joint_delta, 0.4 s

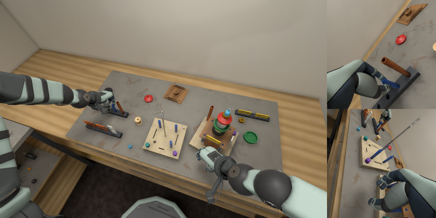R joints 130 55 45 139 35 13 -61, 390 -143 93, 0 0 -100, 71 71 0, 32, tips 13 17 105, 20 62 105, 5 62 105, -8 34 55. L joints 141 20 -11 111 -6 9 -23, 526 327 82, 0 0 -100, -100 0 0, 1, tips 13 -29 104, 13 -49 106, 5 -37 57, -8 -34 51. Torso joints 680. Base. Camera 219 -87 675, 50 23 -83, 32 -94 -7

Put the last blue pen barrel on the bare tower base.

R500500500500500500500501t500500500i500499500m500500500r500500500 L525494496505504481505499t501493498i501508497m500500497r500499498
